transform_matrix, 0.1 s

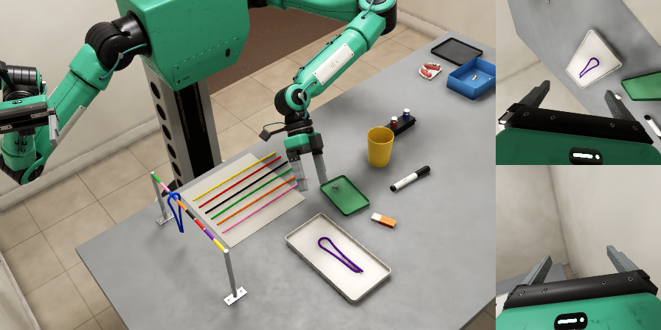R 456 -587 1271, 94 -33 -7, -32 -94 7, 110. L 668 -38 965, 65 -24 -72, -31 78 -55, 110. Camera 1392 -624 1926, -63 36 -69, 57 81 -10
right matrix: 0.090 -0.322 0.943 0.456 0.039 -0.945 -0.326 -0.587 0.995 0.066 -0.072 1.271; gripper: 0.110
left matrix: -0.689 -0.311 0.655 0.668 -0.581 0.777 -0.243 -0.038 -0.433 -0.548 -0.716 0.965; gripper: 0.110

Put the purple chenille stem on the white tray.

done
